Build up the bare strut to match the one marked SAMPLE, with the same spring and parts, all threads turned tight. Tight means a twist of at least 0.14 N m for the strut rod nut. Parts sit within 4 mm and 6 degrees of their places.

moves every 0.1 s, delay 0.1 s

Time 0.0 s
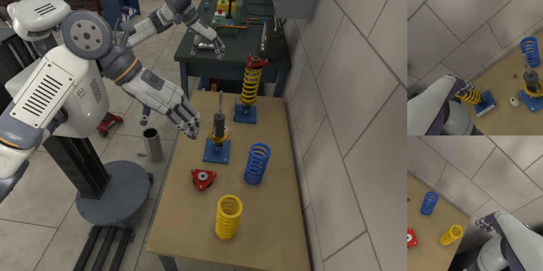C548 R483588341500600500599500486096t515488623i521606624m504606625r487607622l472604602e403589309 L505613467500600500401500514096t515512623i521394624m504394625r487393622l472396602e450603537

hold
B500498495
B500493483
B500487466
B500481451
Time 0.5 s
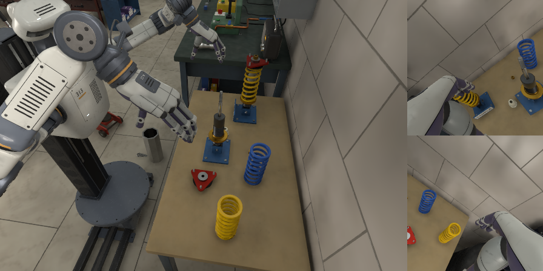C548 R480587337500600499599500483096t515488623i521606624m504606625r487607622l472604602e400589307 L505613462500600499401500517096t515512623i521394624m504394625r487393622l472396602e452603535

B501476438
B503472431
B504472429
B505473431
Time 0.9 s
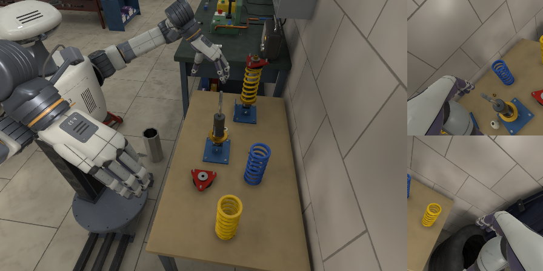C548 R459588305500600500594500465096t515488623i521606624m504606625r487607622l472604602e378589293 L506613424500600500406500535096t515512623i521394624m504394625r487393622l472396602e466603509

B505477438
B505481450
B504487465
B503494481
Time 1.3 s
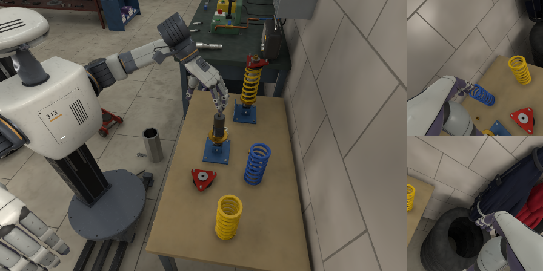C548 R436588280500600500587500450096t515488623i521606624m504606625r487607622l472604602e352589281 L502612389500600500413500550096t515512623i521394624m504394625r487393622l472396602e477603478

hold
hold
hold
hold
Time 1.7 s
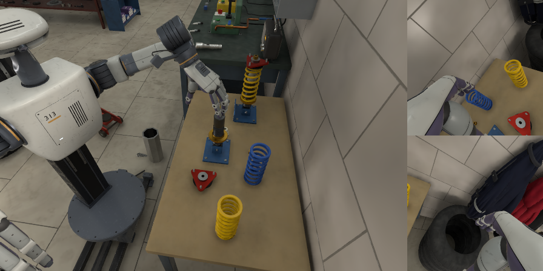C548 R434588279500600500586500449096t515488623i521606624m504606625r487607622l472604602e347589280 L503613386500600500414500551096t515512623i521394624m504394625r487393622l472396602e479603472

hold
hold
hold
hold
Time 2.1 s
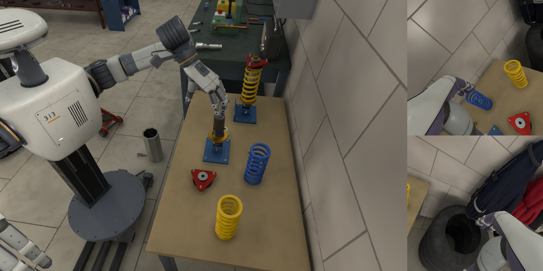C548 R434588278500600500586500449096t515488623i521606624m504606625r487607622l472604602e347589280 L502613386500600500414500551096t515512623i521394624m504394625r487393622l472396602e479603472

hold
hold
hold
hold
Li501500500r500513502l500503502
